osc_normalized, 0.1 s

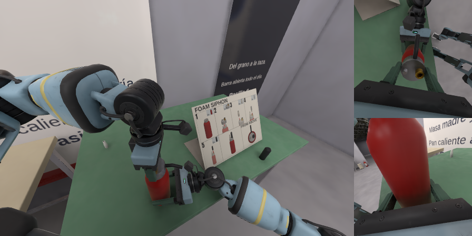R 368 129 55, -29 94 -19, 95 30 1, 76. L 371 120 207, 0 0 -100, -99 -16 0, 58. Base. Head 12 37. Camera 200 18 523, 78 17 -60, 21 -98 0

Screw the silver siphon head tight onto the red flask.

[0.000, 0.000, 0.000, 0.000, 0.000, 0.000, -0.17, 0.000, 0.000, 0.000, 0.000, 0.000, -0.327, 0.05, 0.000, 0.000, 0.000, 0.000, 0.000]
